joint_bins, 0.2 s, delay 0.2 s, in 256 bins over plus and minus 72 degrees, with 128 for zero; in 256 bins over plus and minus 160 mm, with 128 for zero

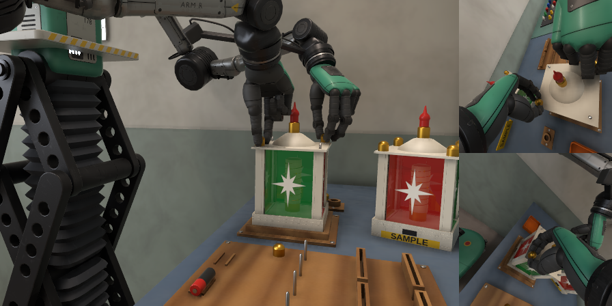R joints 32 27 -55 98 67 -66 -45, 372 25 974, 2 3 -100, -4 100 3, 16, tips 15 31 125, 24 63 125, 6 62 125, -10 41 58, -22 40 53. L joints 19 23 -22 94 45 -74 -27, 476 130 976, -6 2 -100, -65 76 6, 17, tips 15 -31 124, 24 -63 125, 6 -62 125, -9 -40 58, -22 -40 53. Torso joints 451. Base. Camera 523 -604 1028, -31 94 -13, 95 31 0

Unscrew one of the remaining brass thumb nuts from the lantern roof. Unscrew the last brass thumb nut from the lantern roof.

114 117 132 135 82 114 175 49 128 129 128 128 127 128 128 126 128 128 128 131 128 127 131 145 123 118 105 139 110 85 47 128 127 128 128 129 128 128 129 128 128 128 130 128 128 131 128 128 128 128
